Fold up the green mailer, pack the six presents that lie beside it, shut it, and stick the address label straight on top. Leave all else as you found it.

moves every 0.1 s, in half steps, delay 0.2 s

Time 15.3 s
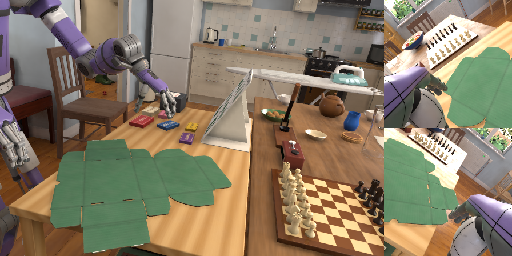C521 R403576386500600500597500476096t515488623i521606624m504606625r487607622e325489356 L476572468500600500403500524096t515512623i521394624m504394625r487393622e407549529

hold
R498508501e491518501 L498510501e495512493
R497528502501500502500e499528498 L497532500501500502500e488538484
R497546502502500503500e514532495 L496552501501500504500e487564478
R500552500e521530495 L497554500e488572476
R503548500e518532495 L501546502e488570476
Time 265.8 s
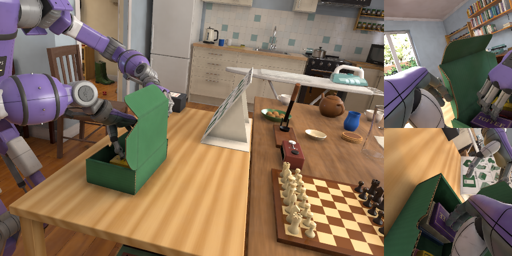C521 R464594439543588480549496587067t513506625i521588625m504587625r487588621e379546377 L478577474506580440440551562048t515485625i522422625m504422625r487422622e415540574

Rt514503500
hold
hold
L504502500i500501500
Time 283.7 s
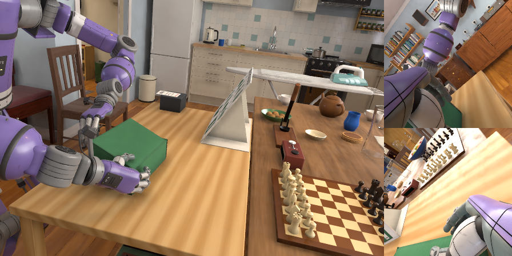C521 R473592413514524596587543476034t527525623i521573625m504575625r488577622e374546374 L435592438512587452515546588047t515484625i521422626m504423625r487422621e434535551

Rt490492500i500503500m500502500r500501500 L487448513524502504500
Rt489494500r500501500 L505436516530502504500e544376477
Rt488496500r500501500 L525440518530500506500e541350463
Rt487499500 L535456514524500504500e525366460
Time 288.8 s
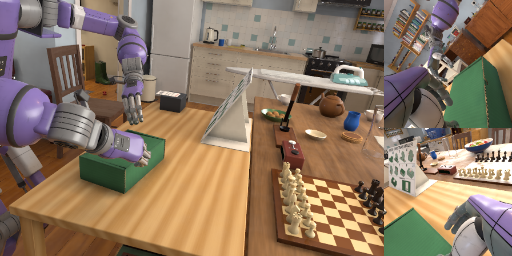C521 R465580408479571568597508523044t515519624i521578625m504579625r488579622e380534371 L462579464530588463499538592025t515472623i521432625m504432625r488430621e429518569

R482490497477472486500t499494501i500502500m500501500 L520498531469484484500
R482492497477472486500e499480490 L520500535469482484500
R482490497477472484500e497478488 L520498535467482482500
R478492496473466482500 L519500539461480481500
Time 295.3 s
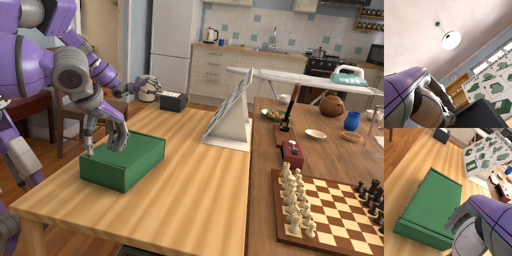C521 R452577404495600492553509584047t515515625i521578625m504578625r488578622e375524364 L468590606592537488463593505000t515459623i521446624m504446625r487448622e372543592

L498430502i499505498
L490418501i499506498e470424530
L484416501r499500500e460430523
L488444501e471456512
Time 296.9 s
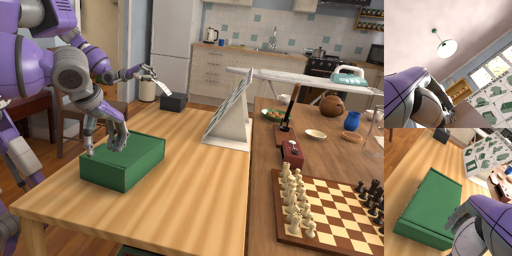C521 R452577404495600492553509584047t515515625i521578625m504578625r488578622e375524364 L463569576592537486464593506000t515457623i520446625m505446625r487451621e356527598

L491504377500504500500e500554478
L491504377500504500500
L489502377500506500500
L487502375
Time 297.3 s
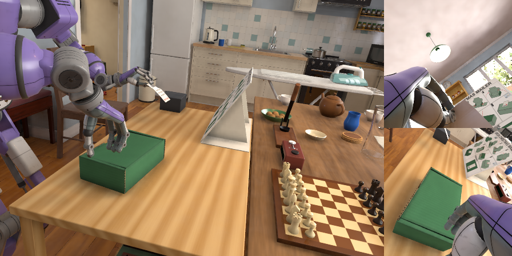C521 R452577404495600492553510584047t515515625i521578625m504578625r488578622e375524364 L462569550592537484464593507000t515457623i520446625m505446625r487451621e355537594

L484504379500504502500i500507497m500504499
L483504376498506502500e498574438
L483504374e503572430
L485504377500506500500e502572420
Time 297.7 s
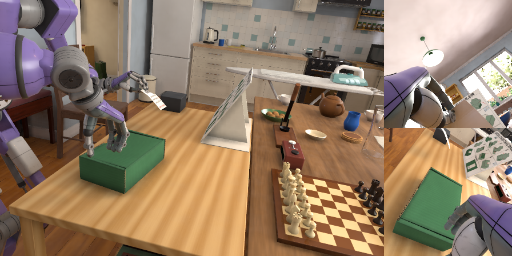C521 R452577404495600492553510584047t515515625i521578625m504578625r488578622e375524364 L459570524591537482464593508000t515457623i520446625m504447625r487451621e353554583

L485504375e500570410
L487504377500506500500
L489502377
L491502377
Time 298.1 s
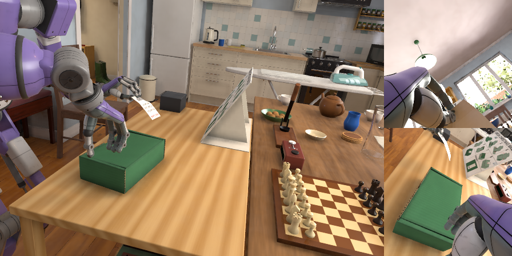C521 R452577404495600492553510584047t515515625i521578625m504578625r488578622e375524364 L456570497591537479464593508000t515457623i521446624m504447625r487451621e353570565

L491500373500504502500e513536399
L493500375500506500500e542526421
L495502375500506500500e573520437
L495508377e575516435
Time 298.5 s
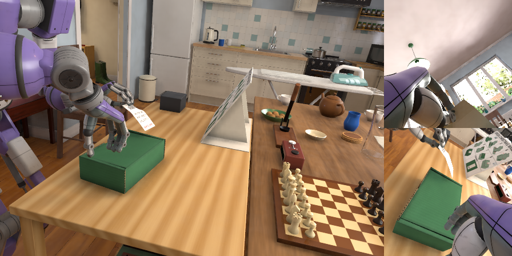C521 R452577404495600492553509584047t515515625i521578625m504578625r488578622e375524364 L454570471590537477464593509000t515457623i521446624m504447625r487451621e355580543

L494520385500506502500e551510425
L493534395e531504424
L490546439500504500500
L485552485
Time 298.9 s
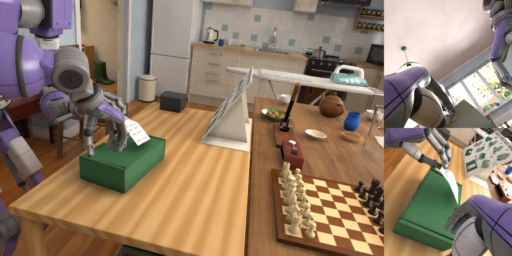C521 R452577404495600492553510584047t515515625i521578625m504578625r488578622e375524364 L453572445590537474465593510000t515457623i521446624m504447625r487451621e368583528

L483552507
R500500502 L485542509
L492524503
hold
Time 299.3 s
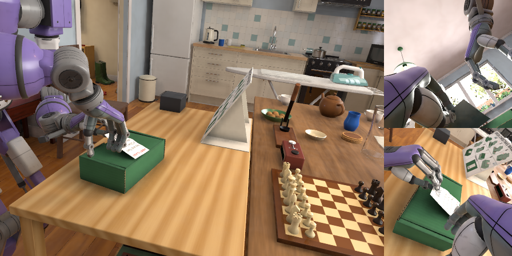C521 R452577404495600492553509584047t515515625i521578625m504578625r488578622e375524364 L450582438589536473465593510000t515457623i521446624m504447625r487451621e370583523

hold
L500500500
L500494500
L508468497
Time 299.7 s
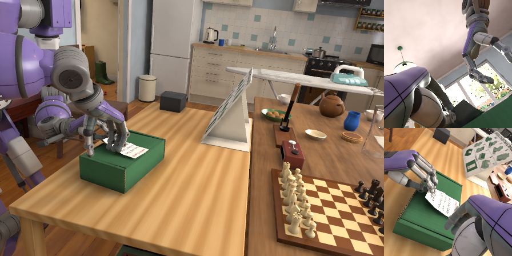C521 R452577404495600492553509584047t515515625i521578625m504578625r488578622e375524364 L449585438589536473465593511000t515457623i521446624m504447625r487451621e370583524

L514442495e501500492
L504452498500502500500
L492478503
L485514507
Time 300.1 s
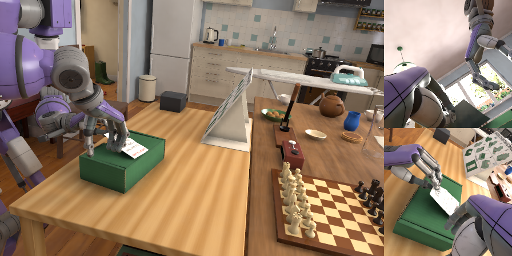C521 R452577404495600492553509584047t515515625i521578625m504578625r488578622e375524364 L450579437589537473465593511000t515457623i521446624m504447625r487451621e370583523

L487534507
L488544505
L488540505
L490526503
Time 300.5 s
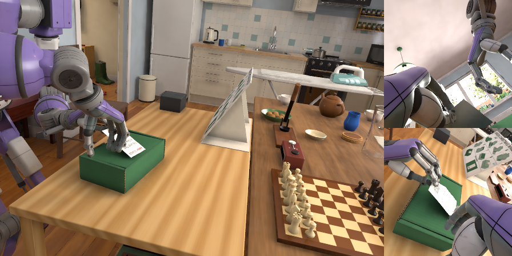C521 R452577404495600492553509584047t515515625i521578625m504578625r488578622e375524364 L448580439589537472465593511000t515457623i521446624m504447625r487451621e369583525

hold
hold
hold
hold
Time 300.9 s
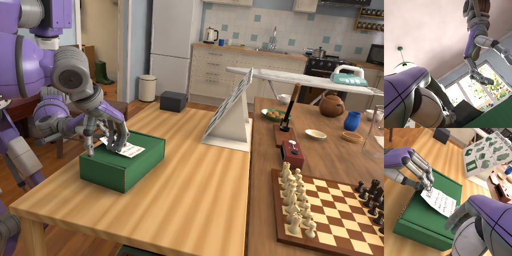C521 R452577404495600492553509584047t515515625i521578625m504578625r488578622e375524364 L446585439589536472465593511000t515457623i521446624m504447625r487451621e368583526

hold
L500498498
Lt500492497m500505497
hold
hold
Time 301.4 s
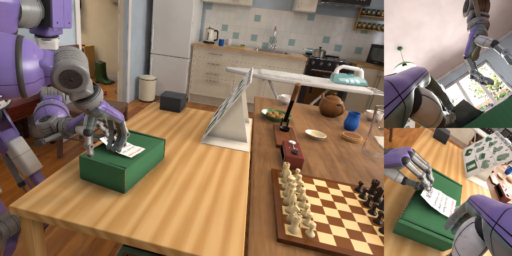C521 R452577404495600492553509584047t515515625i521578625m504578625r488578622e375524364 L446585439589537472465593511000t515457623i521446624m504447625r487451621e368583526

R512508531
R526518562e538506523
R531522578
R529522574
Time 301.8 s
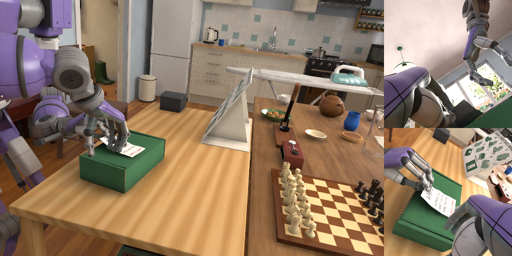C521 R453578406495600492553509584047t515515625i521578625m504578625r488578622e376524365 L446585439589537472465593511000t515458623i521446624m504447625r487451621e368583526

R524532564
R520544552
R512540529500498500500
R503530510 Lt500493498i500505498m500503499
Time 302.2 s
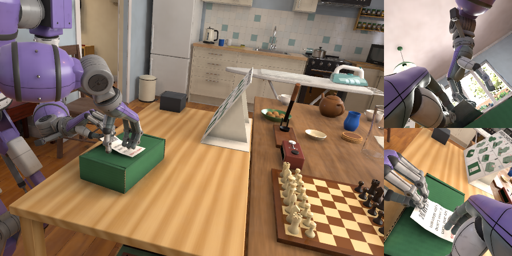C521 R459583422495600492553510584047t515515625i521578625m504578625r488578622e385527372 L446585439589537472465593511000t515458623i521446624m504447625r487451621e368583526

R498518498 Lt500498499i500501499m500502499
L502498500t500501500i500499500m500500499
Ri500503501 L504496500i500498501m500499500r500498500
Rm500503502 L504496500t500501500i500497501m500498500r500497500
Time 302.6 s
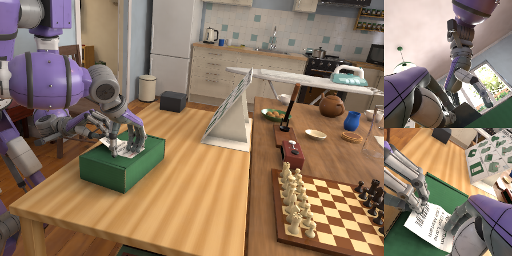C521 R461588426496600493552508585045t515515625i521575625m504576624r488578622e388530375 L446585439589536472465593511000t515458624i521447624m504446625r487451621e368583526

Ri501504501 L504496498t500502500i500497500m500498500r500497500
Ri501505501m500504502 L504496498t500507500i500494500m500494500r500493500
L504496498t500515500i500489500m500489500r500490500
L504496498t500516500r500491500
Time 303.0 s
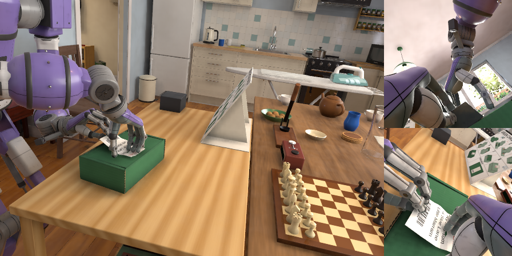C521 R461588426496600493552508585045t515515625i521575625m504576625r488578622e388530375 L447584439589536472465593511001t515460623i521444625m504444625r487448621e368583526

R496518498i500506501m499505502 Lt500513500m500494500r500490501
Lt500508500
Li500499501
Ri501507501m499506502 Lt501501501
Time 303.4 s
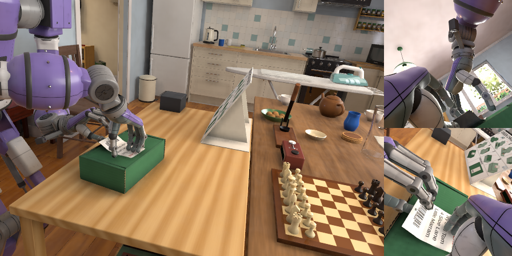C521 R461588426496600493552508585045t515515625i521575625m504576625r488578622e387530375 L447583439589536472465593511028t515476624i521433625m504434625r487436621e368583525

Ri501508500 Lt501499501
Lt501497501
Rm499507502 Lt501496501
L504502498t501496500
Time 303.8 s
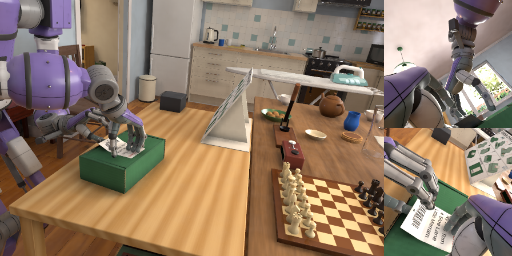C521 R461588426496600493552508585045t515515625i521576625m504576625r488578622e387530374 L447583439589536472465593511032t515480624i521432626m504433625r487432621e368583525

Lt501497500
Ri500507501m499508502 Lt501498500
hold
hold
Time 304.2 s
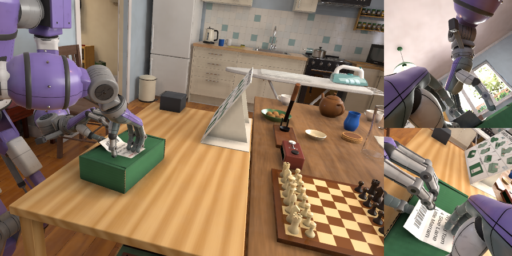C521 R461588426496600493552508585046t515515625i521578625m504576625r488578622e387530374 L447583439589536472465593511027t515475625i521432626m504433625r487432621e369583525

Rm500508502 L496500502
L492500503
L488498505t500498499
L483498507
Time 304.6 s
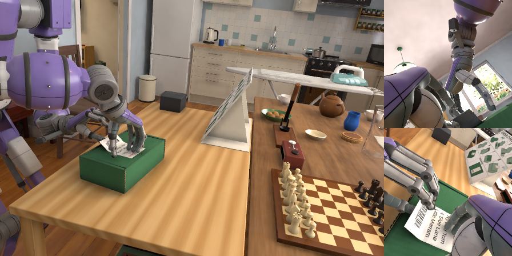C521 R461588426496600494552508585047t515515625i521578625m504577625r488578622e387530374 L447583439589537472465593511027t515475625i521432626m504433625r487432621e368583525

Ri500506501m500509503 L479496509
L475494508t500494498e489498515
L471494510t500494498
Ri499503500m499507502 L467494516502502502500t500496498i500498499m500497500r500497500
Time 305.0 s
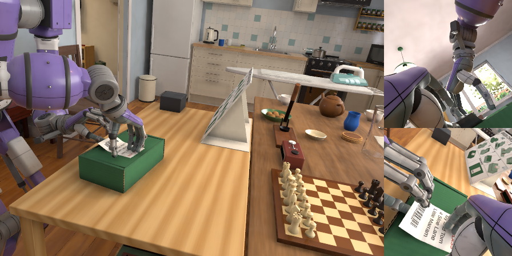C521 R461588426496600494552507585048t515515625i522580626m504578625r488578622e387530374 L445583440589536472465593511029t515477625i521432626m504433625r487432621e367583527

Ri499501500m498506502 L459486539504506506500t500503499i500492500m500492501r500492500
R498516494i499499500 L465482568505510510500t500510501i500490500m500490501r500490500
R498502494 L491484594507518517500t500509501m500493500e484472617
R490486497i500497500m498504502 L518488610509524521500e508456639
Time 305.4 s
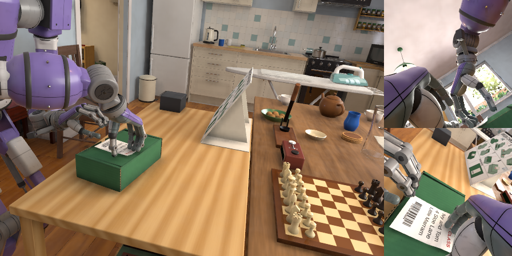C521 R461588427497600494552507585050t515515625i521582626m505580626r488578622e387530375 L438581444588538471464592513030t515474623i521429625m504429625r487429622e362583533

R459480513i500497499 L530488612509526521500e528440642
R426486527i500497499m500497499 L529488604509524519500t500501500e539428631
R430504525m501495498 L515490565505514512500t500501500e530446584
R463520515m501495498 L505496520502504504500
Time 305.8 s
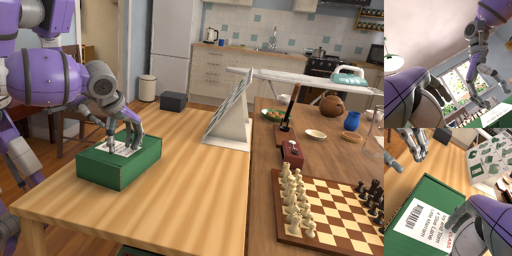C521 R457585427495600492552509585051t515515625i521579626m503584627r488578622e386529372 L439579466576552460454586524046t515483624i521422625m504423625r487422621e362574561

R486528505m501497499
R496524500
L500502500
R498512498
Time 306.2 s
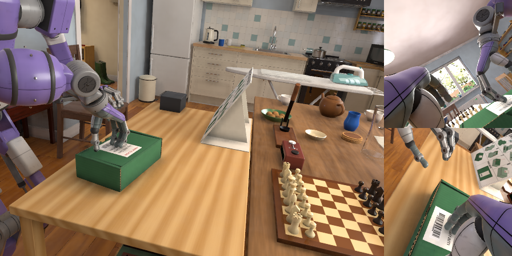C521 R447588431495600492552509585047t515515625i521578625m504578625r488578622e380530369 L441578474570557457452582530047t515484624i521422625m504422625r487422621e366567572

Ri500501501
R498510498
R496494498
R490476493500504500500m500502502
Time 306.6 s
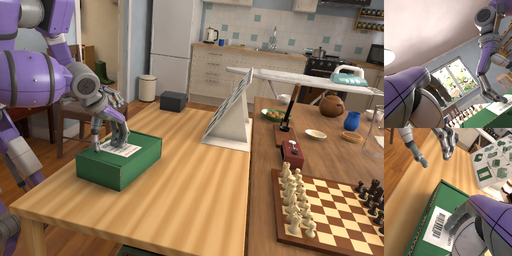C521 R448588431496600493552508585046t515515625i521576625m504577625r488578622e380530369 L440578474570557457452582529047t515484624i521422625m504422625r487422621e366567571

R470448472507518492500m500501501e449470460
R440432446513532487500t500498500i500503500m500502500r500502500
R413438426517538483500t500493500i500508500m500507499r500508500
R402458417519536483500
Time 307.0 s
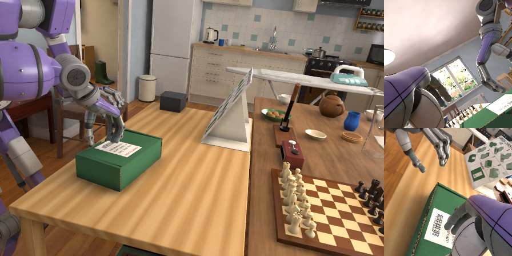C521 R443581427498600496560504580048t515515625i521578626m504579626r488578622e376528366 L441578474570557457452582529047t515484624i521422625m504422625r487422621e366567571

R404474405519538483500
R415484402517536485500r500501500
R450492438511522491500
R484498477
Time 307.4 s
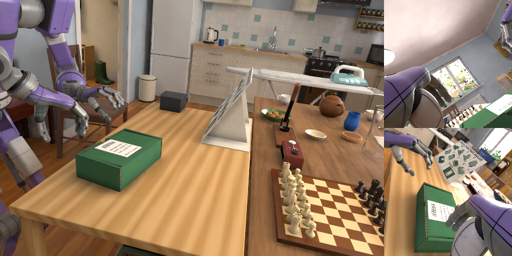C521 R424572409512599508579486560061t515509625i521586626m504585625r488586622e341517354 L441578474570557457452582530047t515484624i521422625m504422625r487422621e366567571

R500502498
hold
hold
hold
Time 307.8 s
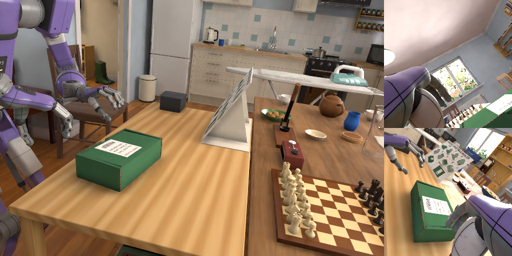C521 R420572404515598510582482554062t515508625i521586626m504586625r488586622e329511354 L441578474570557457452582529047t515484624i521422625m504422625r487422621e366567571

hold
L498500502
hold
hold
hold
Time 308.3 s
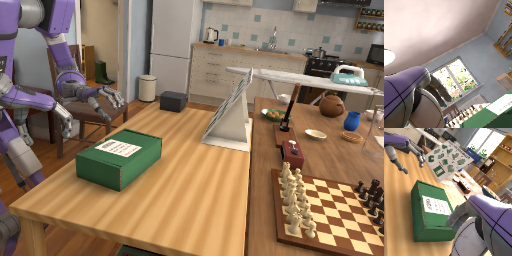C521 R420572404515598510582482554062t515508625i521586626m504586625r488586622e329511354 L440578474570557457452582529047t515484624i521422625m504422625r487422621e366567571

R535508543493484508500
R568516585485470515500t500502500i500499500m500497500r500497500e638564504
R585526604481464519500t500505500i500497500m500495500r500495500e671566520
R579536602481464517500m500495500r500495500e667554542 L502500500
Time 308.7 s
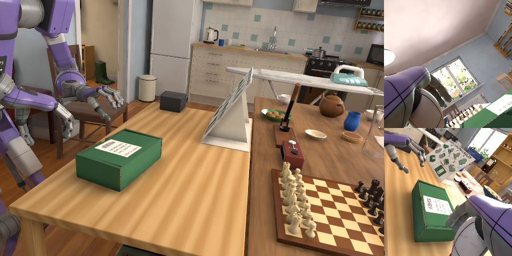C521 R422572407513599509580484558062t515508625i521586626m504586625r488586622e334514354 L440578474570557457452582530047t515484624i521422625m504422625r487422621e366567571

R568550595483464517500t500504500i500496500m500495500r500495500e652546559
R558558584483464515500t500504500i500496500
R537548551489478509500i500496500
R513532517i500499500m500499500
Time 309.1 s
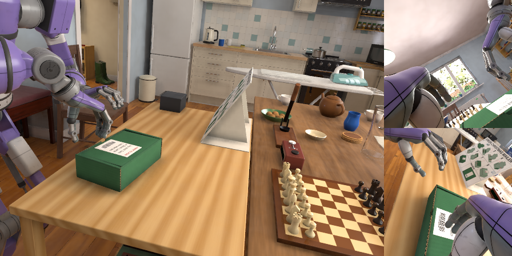C521 R438580428498600497562503578053t515513625i521582626m504580625r488580622e369526362 L440578474570557457452582529047t515484624i521422625m504422625r487422621e366567571

R500522500t501509499i500495499m500497499
R498520498t500500499i500498500m500499500
Rt500498500i500499500m500501500
hold
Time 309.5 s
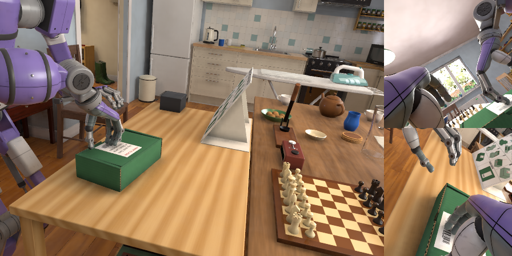C521 R443588434494600492554510584045t515518624i521578626m504577625r488578622e379530368 L440578474570557457452582529047t515484624i521422625m504422625r487422621e366567571

R496512496
R496508496498500502500i500502500m500503501
R496490496
R495466492
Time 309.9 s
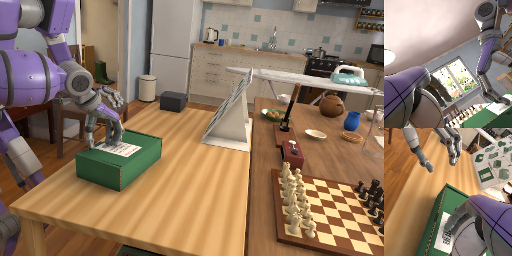C521 R443588434496600493554508584045t515516624i521577625m504576625r488578622e378531368 L440578474570557457452582529047t515484624i521422625m504422625r487422621e366567571

R478440466504510496500
R457430433511518491500t500497500i500503500m500502500r500503500
R440440408513522489500t500492500i500507500m500507500r500508500
R433454393515524489500r500507500e357448448
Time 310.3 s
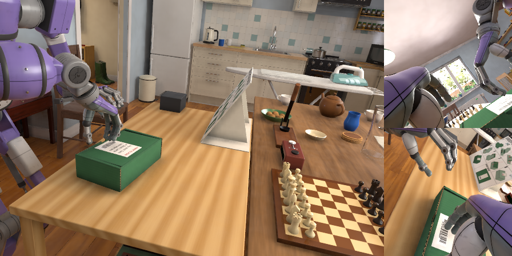C521 R441582431496600494556508582048t515516624i521578625m504579626r488578622e375528365 L440578474570557457451582529047t515484624i521422625m504422625r487422621e366567571

R432466385515524489500e350442463
R436474389513522491500
R459486431506514494500
R488498477
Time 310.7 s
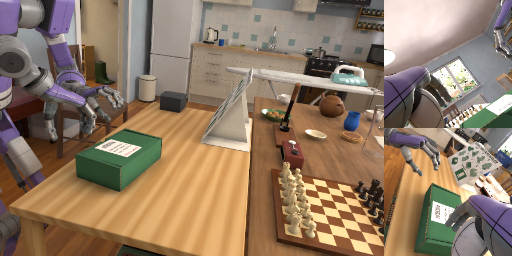C521 R428571410505600504570494572061t515509624i521585625m504585626r488586622e346517354 L440578474570557457452582530047t515484624i521422625m504422625r487422621e366567571

hold
R502502500500500502500
hold
hold
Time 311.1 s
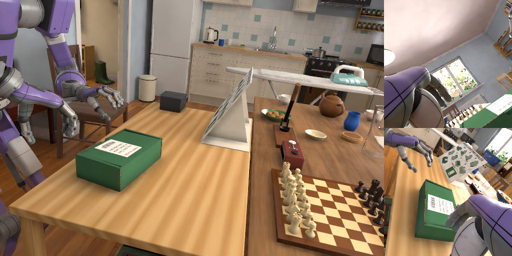C521 R423569401508599506574490567062t515508624i521585625m504586626r488586622e335513353 L440578474570557457452582529047t515484624i521422625m504422625r487422621e366567571

hold
hold
hold
hold
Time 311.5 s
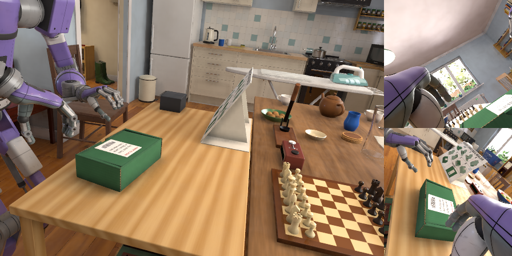C521 R423569401507600506574490567062t515508624i521585625m504586626r488586622e335513353 L440578474570557457452582529047t515484624i521422625m504422625r487422621e365567571

hold
hold
hold
hold
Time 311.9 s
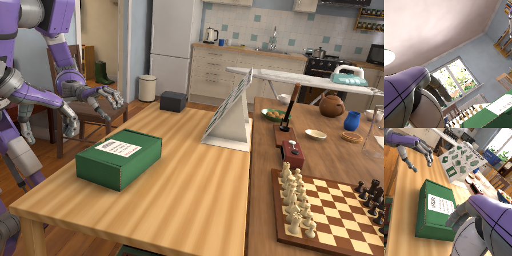C521 R423569401507600506574490567062t515508624i521585625m504586626r488586622e335513353 L440578474570557457452582529047t515484624i521422625m504422625r487422621e365567571

hold
hold
hold
hold
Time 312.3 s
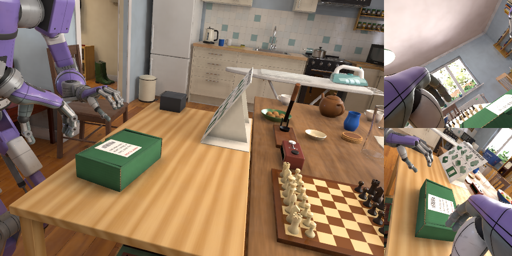C521 R423569401507600506574490567062t515508624i521585625m504586626r488586622e335513353 L440578474570557457452582529047t515484624i521422625m504422625r487422621e365567571

done
